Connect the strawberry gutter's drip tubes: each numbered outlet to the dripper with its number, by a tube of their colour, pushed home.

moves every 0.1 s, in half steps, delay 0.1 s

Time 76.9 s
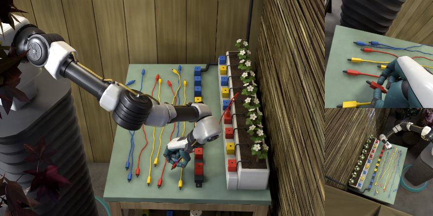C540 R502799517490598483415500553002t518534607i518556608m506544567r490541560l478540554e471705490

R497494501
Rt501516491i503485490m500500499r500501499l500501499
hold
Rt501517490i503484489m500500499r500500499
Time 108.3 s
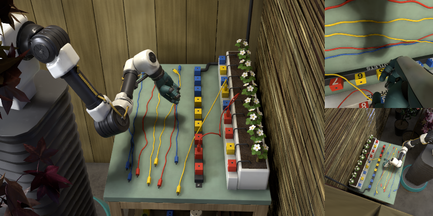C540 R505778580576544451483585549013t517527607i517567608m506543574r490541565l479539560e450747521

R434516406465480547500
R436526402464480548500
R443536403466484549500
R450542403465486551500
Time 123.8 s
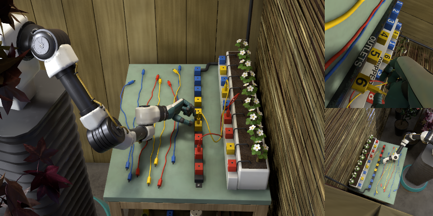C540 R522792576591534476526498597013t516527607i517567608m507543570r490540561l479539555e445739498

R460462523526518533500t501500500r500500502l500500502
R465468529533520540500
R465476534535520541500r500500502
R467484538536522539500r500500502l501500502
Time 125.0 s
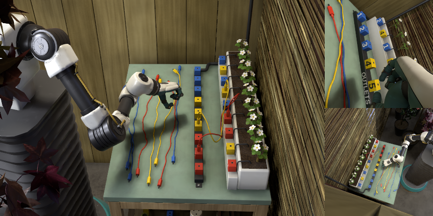C540 R504787593542590489565479573013t517527607i517567608m507543574r490540566l479539560e447741503

hold
B502501500
B508502500
B517505500
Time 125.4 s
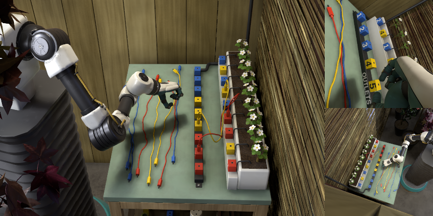C540 R504787593542590489565478573013t517527607i517567608m507543574r490540566l479539560e447741504

B526508500
B534510501
B542512501
B547514501
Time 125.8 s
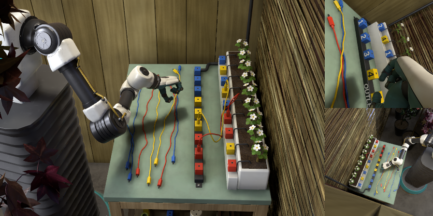C540 R505787608542590489564478573013t517527607i517567608m507543574r490540566l479539560e447742519

B550515500
B552515501
B553515501
B551515501
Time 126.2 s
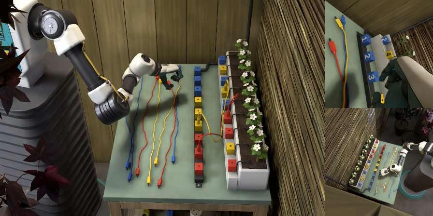C540 R505787630542590489564479574013t517527607i517567608m507543574r490540566l479539560e449741540

B548514500
B543513500
B536511501
B528509501
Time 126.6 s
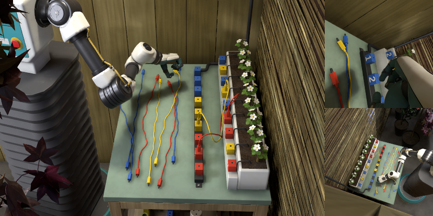C540 R506787650542590489564479574013t517527607i517567608m507543574r490540566l479539560e449741559

B519505500
B510503500
hold
hold
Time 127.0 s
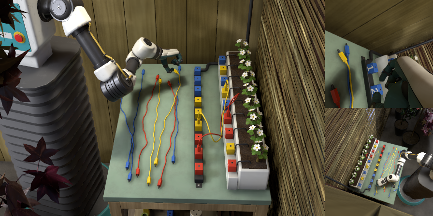C540 R506788655542590489564479574013t517527607i517567608m507543574r490540566l479539560e450740564

hold
hold
hold
R498498506
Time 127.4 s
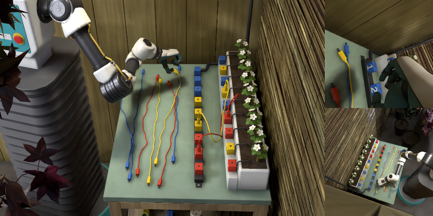C540 R506787654542590489564479574013t517527607i517567608m507543574r490540566l479539560e449741564

R496500509505504506500
R491504516511506512500
R487510530520512524500
R483516542529518532500
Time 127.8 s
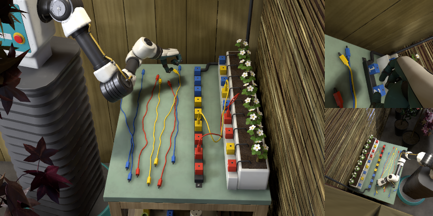C540 R504789657534594494569479569013t517527607i517567608m507543574r490540566l479539560e449742566

R486520551534520538500
R491524552535520541500
R503526548536522542500
R515528542536522542500
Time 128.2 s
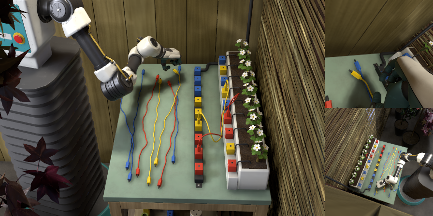C540 R502794668508599514583486554013t517527607i517567608m507543574r490540566l479539560e449745572

R529528532536522540500
R535526520532520537500
R532518510527516528500
R522510503518510520500
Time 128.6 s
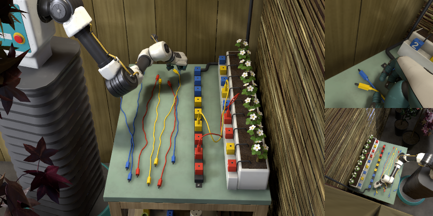C540 R507799673486592536592498540013t517527607i517567608m507543574r490540566l479539560e454743575

R512502501
R504498501503502502500
hold
hold
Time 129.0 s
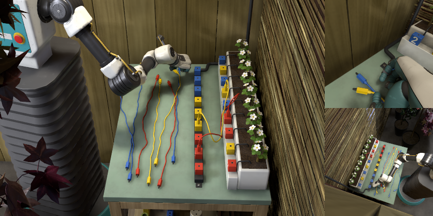C540 R509800674484590541593500538013t517527607i517567608m507543574r490540566l479539560e455742575

R497498500
hold
hold
R496498499
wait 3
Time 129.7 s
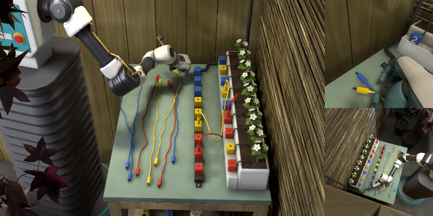C540 R509800673484590541593500538013t517527607i517567608m507543574r490540566l479539560e455742574

R493508510
R489520519500502500500
R485534529500504500500
R483544532500506500500
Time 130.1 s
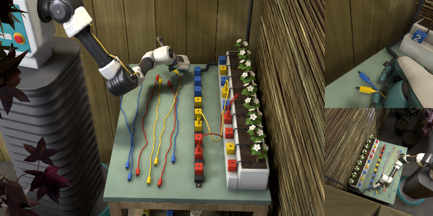C540 R507804676484590541593500537013t517527607i517567608m507543574r490540566l479539560e451746579

R483544527
R489538516
R495522507
R499514502
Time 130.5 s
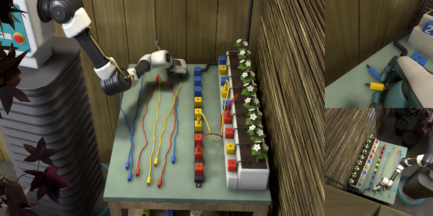C540 R505811680485590542594499535013t517527607i517566607m507543574r490540566l479539560e445751586

Ri500501501
hold
hold
Rt501505500i500497502
hold
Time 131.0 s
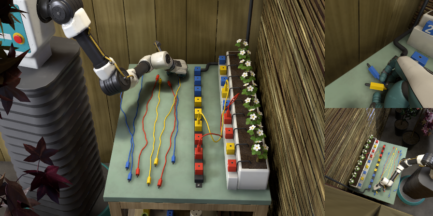C540 R505812680486590542594499535011t517528607i518564606m507543574r490540566l479539560e445751586

R496508499496500502500i500497502
Rt500502500i500501501
Rt500502500
Rt500502500
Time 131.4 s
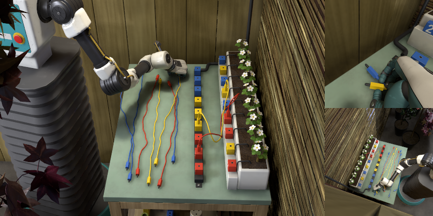C540 R506812680485590541594499535005t518533607i518562606m507543574r490540566l479539560e445752586

Rt500503500i499502502
Rt500503500
hold
Rt500502500
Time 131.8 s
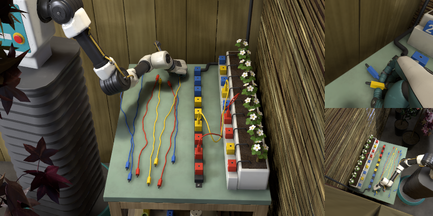C540 R505812680485590541594499535003t518536607i518563606m507543574r490540566l479539560e445752587

hold
Rt500501498i500498500m500500499
R496502499m500500498r500500499l500500499
R496500499r500500498l500500498
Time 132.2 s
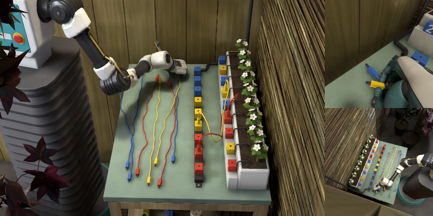C540 R505812680485590541594499535002t518537606i518563606m507543573r490540566l479539559e445752587

R497490498m500500498
R499478494i500498500r500500498
R502464487t500502499i500497500m500500498l500501499
R506450477t500503498i500496499r500501498l500501498
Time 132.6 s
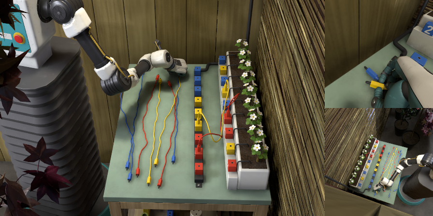C540 R505809679485590541594500535001t518537605i518561607m507543571r490540563l478539557e447750584

R508448474t501504498i501496499m500500498
R509456477t501505498i501495498r500501498
R505474486t501506498m500500498l501500499
R499488494t500507497i501494497
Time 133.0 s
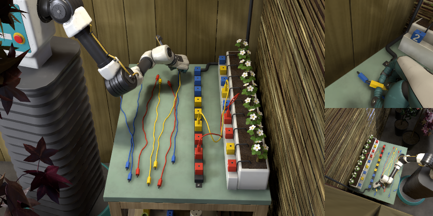C540 R507801675485590541594500535001t518537606i518561607m507543569r490541561l478540556e453744576

Ri501493497
Rt500508496r499500499l500500499
R499496502t500509495i501492497
Rt501510494i502491496m500501499
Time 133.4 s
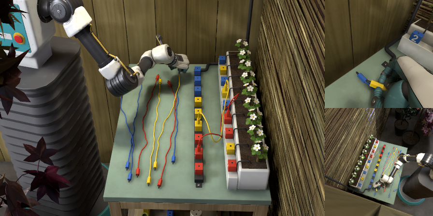C540 R507801674485590541594500535000t518537606i518561607m507543568r490541560l479540555e453744576

R499498502
R497504505t501511493i502490495
R495512511t501511494r500501499l500501499
R491524520t501512493i502489494m500500499
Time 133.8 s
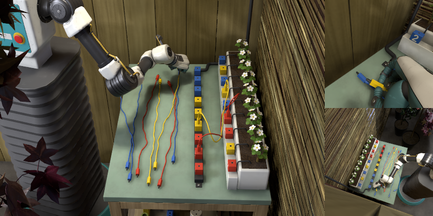C540 R507802675485590541594500535000t518537606i518560607m507544567r490541560l478540554e452745577

R491536528
R489538526503502500500t501513492i502488493
R492534519
R494522508500500500500t501514492i502487493
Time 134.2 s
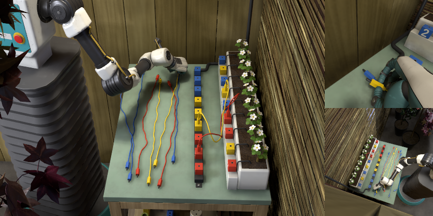C540 R505809680485590542594500534000t518538606i519560607m507544566r490542559l478541554e446751584

R498512503
R499504502t501515491i501486492m500500499r500500499l501500499
Rt501516490i499485491
Rt502516490i501484490
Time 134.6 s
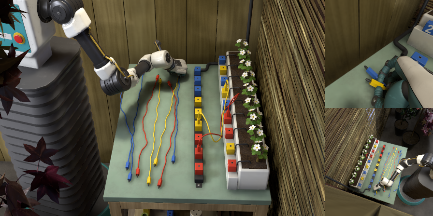C540 R505811680485590541594500535000t518538606i521561608m507544566r490542559l479541553e445751586

hold
Rt502517489i500483489m500500499r500501499
hold
Rt503517489r500500499
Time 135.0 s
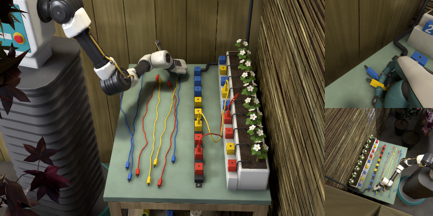C540 R505811680485590541594500535000t517538606i519561608m507544565r490543558l479541553e445751586

Rt501510494i501488493m500500503r500499502l501500502
Rt501498500i500498498m499499507r500499504l501498503
Rt500491501i499504500m499499508r500497505l500499506
Rt500490501i499505500m500500506r500497504l500499504
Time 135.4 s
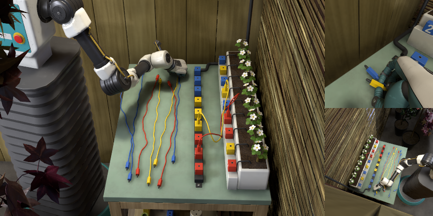C540 R505811680485590541594500535002t518535606i519561607m506543571r490541562l479539556e445751586

Ri498506501r500499503l500500503
Rt500497500
Rt500501500i499503501r500501501
Rt500501500r500501501
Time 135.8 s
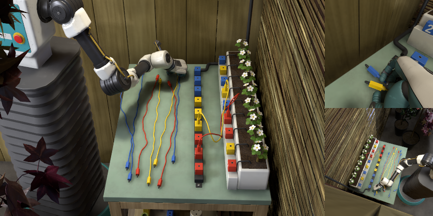C540 R505811680485590541594500535012t518528606i517566607m507544574r490540565l479539559e445751586

Rr500501501
Ri499501501
hold
hold
Ri500500501
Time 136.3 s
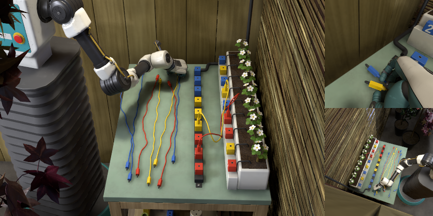C540 R505811680485590541594500535011t517529606i517566608m507544574r490540566l479539559e445751586

Rt500505500i500496500
Ri501495500
Ri501495500
Ri501495500
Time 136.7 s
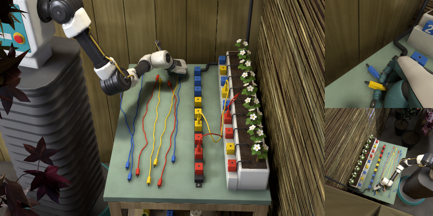C540 R505811680485590541594500535005t518533607i518562608m507544574r490540566l479539559e445751586

Ri500495500
Rt500501500i500495500
Rt500503500i500499500
Rt501507496i502492496m500500499r500500499l500500499
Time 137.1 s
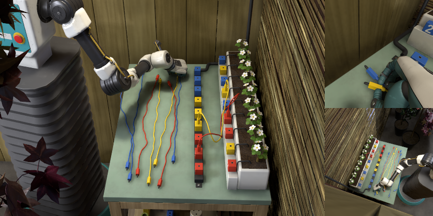C540 R505811680485590541594500535002t517534607i518558608m507544574r490540566l479539559e445751586

Rt502516490i503484490m500500497r500500497l500500497
Rt503523484i505478484
Ri504478484m500500497r500500497l501501497
R499494502m500500497r500500497
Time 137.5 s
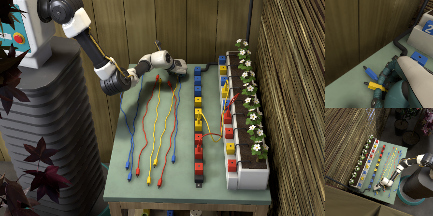C540 R505811680485590541594500535002t517534607i519557608m507544571r490540562l479540556e445751586

R498488499t503524483i505478484m500500497l501501498
R500478497i505478484m500500497r500500497l500500498
R502468494
R506454485t503525482i505478484m500500497r500501497l500500498
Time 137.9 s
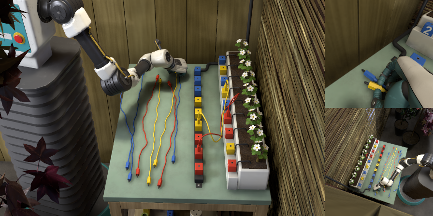C540 R506808680485590541594500535002t517534608i518557608m507544567r490540559l479540554e447750584

R508448474
R508454474m500500497l500501498
R505466482m500501498r499501499
R500482493
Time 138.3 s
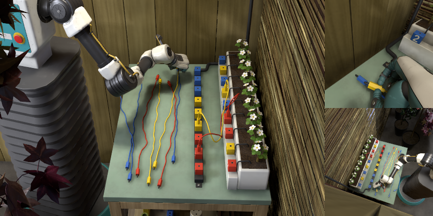C540 R507800675485590541594500535002t517534608i519557608m507544564r490541557l478541551e453744576

R498492499
Rm500500499r500501499
hold
hold
